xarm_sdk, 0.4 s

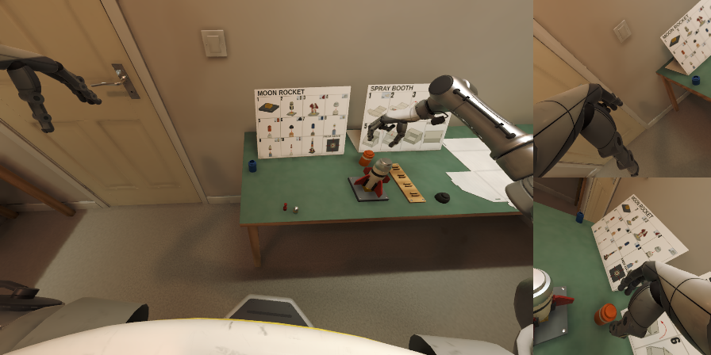R 748 -400 148, -1 0 -100, 57 82 0, 60, tips 12 13 134, 26 89 135, 7 89 135, -11 43 71. L 470 481 383, 0 0 -100, -100 0 0, 104, tips 9 10 133, 25 -112 135, 7 -113 135, -11 -113 131. Base. Camera 132 7 592, 65 6 -76, 9 -100 0
right.set_servo_cartesian([747.6, -399.8, 147.9, -179.9, -0.5, 145.2])
right.set_gripper_position(494)
right.move_thumb(12.3, 12.6, 134.1)
right.move_index(26.1, 88.9, 135.5)
right.move_middle(6.6, 89.1, 135.2)
right.move_ring(-10.6, 43.1, 71.5)
left.set_servo_cartesian([469.6, 480.7, 383.0, 179.9, 0.0, -90.0])
left.set_gripper_position(850)
left.move_thumb(8.8, 9.9, 133.1)
left.move_index(24.9, -112.5, 134.8)
left.move_middle(6.5, -112.6, 135.3)
left.move_ring(-11.4, -113.2, 131.3)
base.move(0.0, 0.0, 0.0)

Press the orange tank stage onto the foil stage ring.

right.set_servo_cartesian([771.5, -405.5, 106.6, -179.8, 0.1, 142.6])
right.set_gripper_position(492)
right.move_thumb(12.2, 12.9, 134.1)
right.move_index(26.1, 88.8, 135.5)
right.move_middle(6.6, 89.8, 135.2)
right.move_ring(-10.6, 43.1, 71.6)
left.set_servo_cartesian([470.0, 480.7, 382.7, 179.9, 0.0, -90.0])
